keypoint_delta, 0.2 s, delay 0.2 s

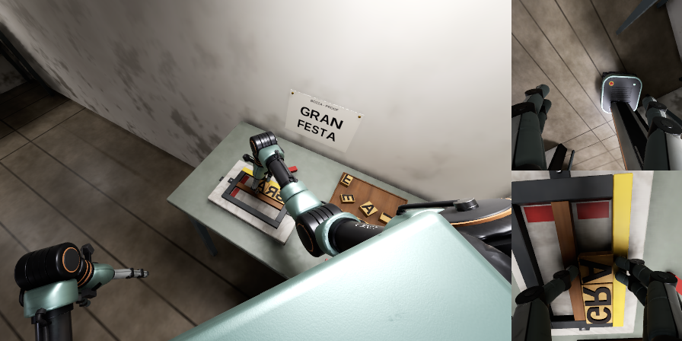R 24 754 473, 0 100 0, 53 0 85, 52, tips 0 -35 146, 12 34 147, -12 34 147. L -381 675 96, 0 100 0, 91 0 40, 126, tips 0 75 145, 12 -74 147, -12 -74 147. Base. Camera 1676, 0 81 58, 100 0 0

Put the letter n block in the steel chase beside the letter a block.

R500497500498500495504500505t500498500i500502500m500502500 L500500500 B500500500
